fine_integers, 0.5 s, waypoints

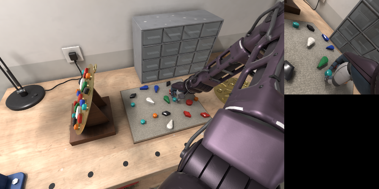R 334 -483 906, 0 1 -100, 96 -28 0, 9, tips 13 24 105, 13 54 105, 5 37 63, -9 34 56, -18 33 50. Base. Head -43 46. Camera 109 -59 1407, 51 -47 -72, -68 -73 0
33377,-48330,90628,-25130,-18800,-76,922,1284,2372,10458,1314,5442,10548,518,3665,6250,-857,3377,5583,-1762,3266,5015,0,0,0,-7512,8045

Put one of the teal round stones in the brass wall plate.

33367,-48332,90650,-25130,-18805,-65,0,1318,3083,10263,1402,4392,10284,516,3668,6101,-857,3377,5383,-1745,3266,4915,6,17,5,-7487,8046
